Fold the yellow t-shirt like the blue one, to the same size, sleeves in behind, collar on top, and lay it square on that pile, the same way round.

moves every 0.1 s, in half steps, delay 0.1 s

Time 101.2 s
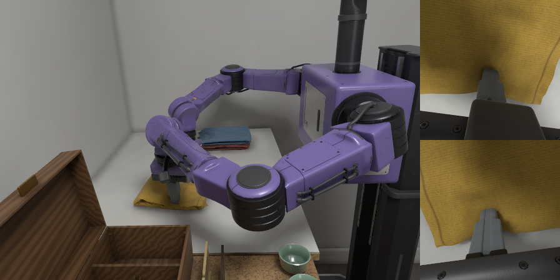C522 R472624469498599487401501516000e515559549 L467623440502599512599500483000e514576365

R472506520500480500500 L494504518502480500500
hold
hold
hold
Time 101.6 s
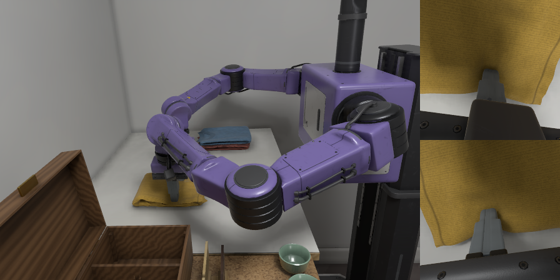C522 R468624472500599486400501505000e515559549 L466623443500599513600500495000e513577367

hold
hold
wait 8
B495500500
B485500500
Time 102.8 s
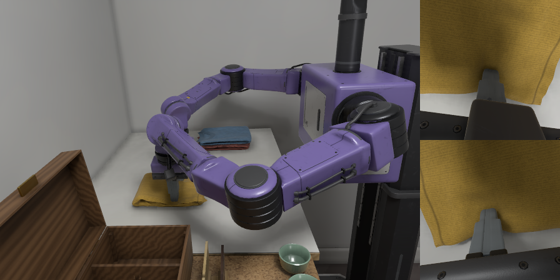C522 R468624473500599486400501504000e516559549 L466623443500599513600500496000e514577367

R500504502 B472500500
B460500500
B451500500
B443500501
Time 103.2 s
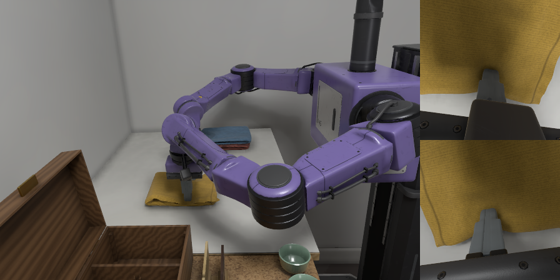C522 R480624472500599486400500504000e526559548 L479623443500599513600500496000e523577367

B438500501
L504504499 B434500500
B433500500
B434500500
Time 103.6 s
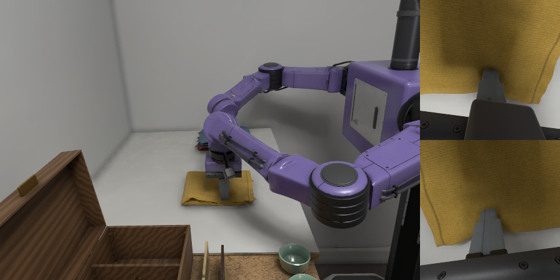C522 R507624471500599486400500504000e551559547 L505623442500599513600500496000e549577366

B438500500
B444500500
B452500500
B461500501
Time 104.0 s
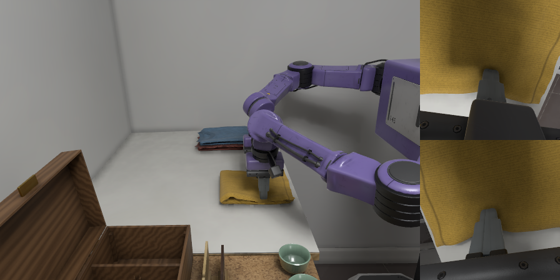C522 R533623471499599487400500504000e578559547 L531623441500599513600501496000e576577365

B472500500
B485500500
hold
hold
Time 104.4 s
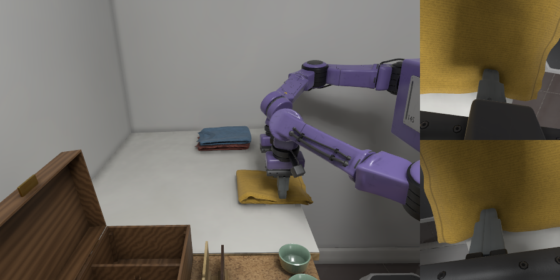C522 R543623470499599487400500504000e590559546 L542623441500599513600501496000e588577365

hold
hold
hold
hold
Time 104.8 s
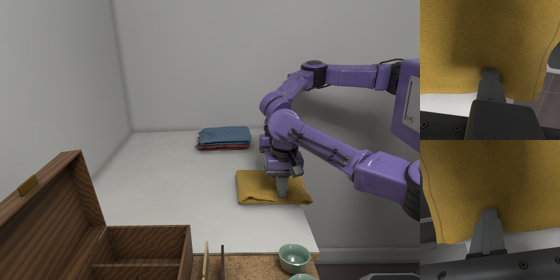C522 R543624470500599486400500504000e590559546 L541623441500599513600500496000e588577365

R498502500 L498502500
hold
R498502500
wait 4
R504504499 L504504499
R508504500 L508504500
R512504499 L512504499
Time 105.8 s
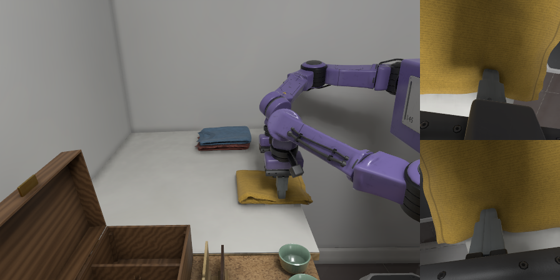C522 R543623470500599486400500504000e590559546 L541623441500599513600500496000e588577365

R515504500 L516502498
R512496499 L512496499
R508488500 L508488500
R504486499 L504488499
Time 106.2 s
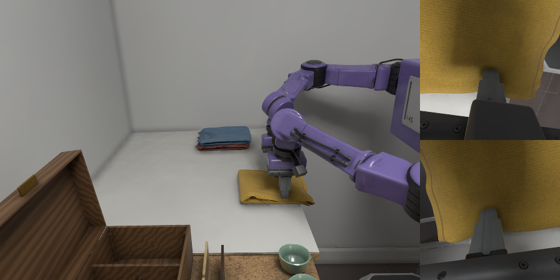C522 R545623470500599487400500504000e590559547 L543623441500599513600500496000e589577364

L502490500
hold
hold
hold
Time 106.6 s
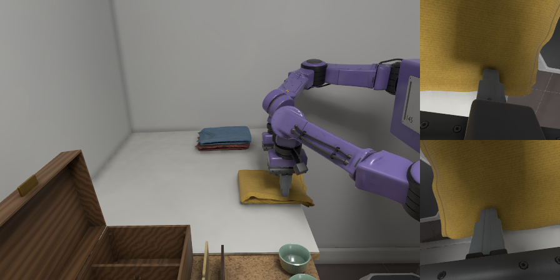C522 R545622470500599487400500504000e591558547 L544621441501599513600500496000e589576363

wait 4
R500496500 L500496500
R500484500e500484500 L500484500e500484500
R500464500e500466500 L500464500e500466500
R500446500e500448500 L500444500e500448500
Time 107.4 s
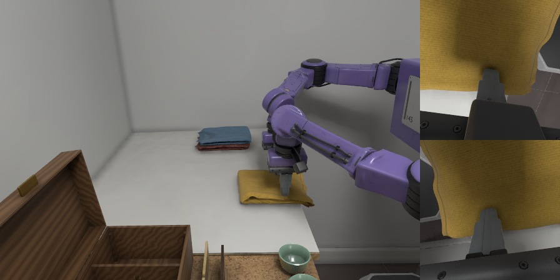C522 R545620470500599486400501504000e591556547 L543619441501599513600500496000e589574363

R500432500e500438500 L500432500e500438500
R500432500e500436500 L500432500e500436500
R500436500e500438500 L500436500e500438500
R500446500e500442500 L500446500e502442500
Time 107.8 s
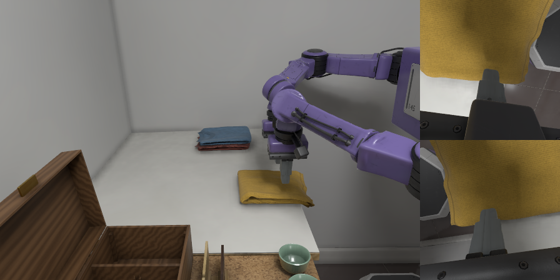C522 R545609470500599486400500504000e591546547 L543609441501599513600500496000e588564363

R500462500e500456500 L500462500e502456500
hold
hold
R500498500
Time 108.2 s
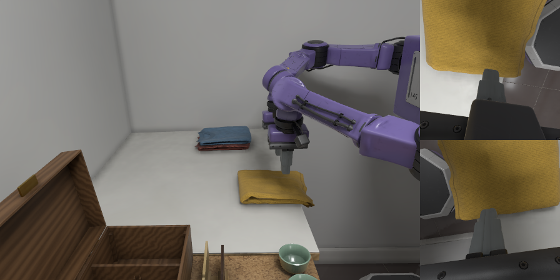C522 R545604470500599486400501504000e591541547 L543604441501599513600500496000e589559363

hold
hold
hold
R506498500500500508540 L506498500500500508540
R510500499502500516540 L512500499500500516540
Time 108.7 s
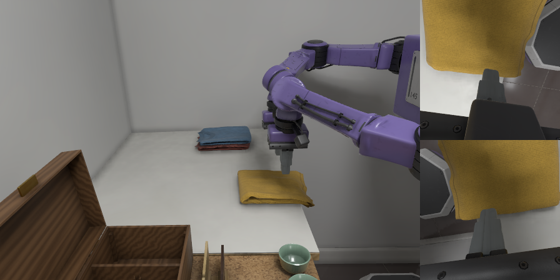C522 R545604470500599486400501504000e591540547 L543604441501599513600500496000e589559363

R516500500502500524540 L518500497500500525540
R520498499503500528522 L519500495501500527528
R520498499503502528500 L520498497501500529500
R520500499504502530500 L520500497501500529500
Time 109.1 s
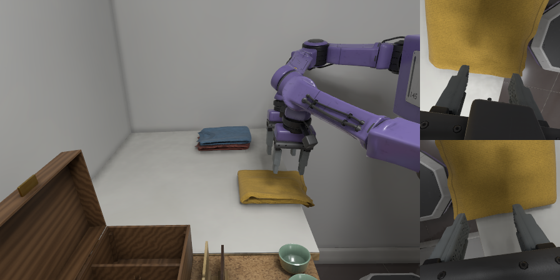C522 R547604470487598488401488504062e593539551 L546604440488598513599512496062e592560359

R520500499502500531500 L522500496500500531500
R522500498502500532500 L522500496500498533500
R523500500503500534500 L524500496500498533500
R525500500505500534500 L526502497501500535500
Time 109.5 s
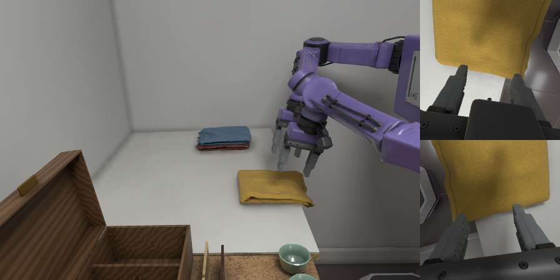C522 R550604470473596489404473504062e594539554 L549604440474596513596527496062e594561355

R527500499505500536500 L528504495499500535500
R527500499503502536500 L528502497499500537500
R529500499504502538500 L528502497499500537500
R531502498504500538500 L530500496502500539500
